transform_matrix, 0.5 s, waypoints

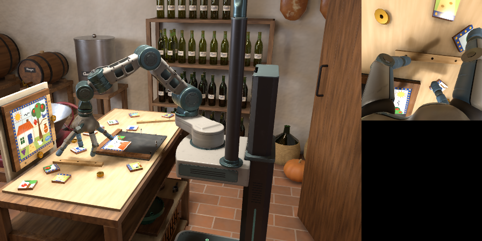R 561 154 897, 9 -2 -100, 85 -51 9, 77, tips 0 -48 157, 124 0 138, 0 48 157, -124 0 138. Base. Camera -165 1301 1510, 24 -90 -35, -97 -26 0
matrix: 0.512 0.854 0.092 0.561 0.859 -0.512 -0.025 0.154 0.026 0.091 -0.995 0.897; gripper: 0.077; thumb: 0.000 -0.048 0.157; index: 0.124 0.000 0.138; middle: 0.000 0.048 0.157; ring: -0.124 0.000 0.138
base: 0.000 0.000 0.000

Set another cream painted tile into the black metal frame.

matrix: 0.875 0.480 0.065 0.645 0.481 -0.877 0.006 0.334 0.060 0.026 -0.998 0.896; middle: 0.000 0.049 0.157; ring: -0.125 0.000 0.138
